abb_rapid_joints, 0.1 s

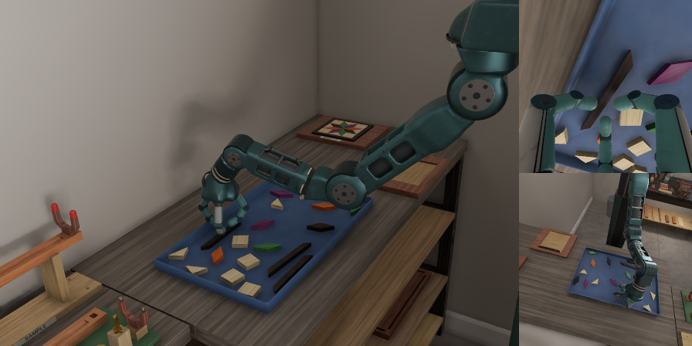R joints -14 39 70 -10 -70 -166, 638 124 31, 0 0 -100, -100 0 0, 28, tips 0 -22 137, 19 11 136, -19 11 137. Torso joints 664. Base. Camera -191 1090 791, 53 -73 -43, -82 -57 -5
MoveAbsJ [-14.2,39.4,70.0,-9.6,-70.4,-165.9], vmax, fine, tool0;
g_MoveTo 27.7;
Set_thumb [0.0,-22.2,136.5];
Set_index [18.9,10.9,136.2];
Set_middle [-19.4,11.2,136.7];
Set_torso [663.7];
Set_base [0.0,0.0,0.0];

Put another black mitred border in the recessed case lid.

MoveAbsJ [-14.1,38.7,68.0,-9.7,-67.7,-165.5], vmax, fine, tool0;
Set_thumb [0.0,-22.5,136.5];
Set_index [18.6,11.0,136.2];
Set_middle [-18.9,10.9,136.6];
Set_base [-0.1,0.0,0.0];
